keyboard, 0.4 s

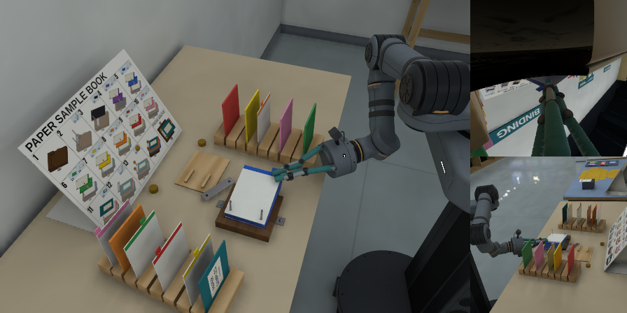R 107 761 669, -95 13 -29, 30 62 -72, 5. Base. Camera 832, 0 72 70, 100 0 0

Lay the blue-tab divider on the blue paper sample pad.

> f4 s1 i1 z12
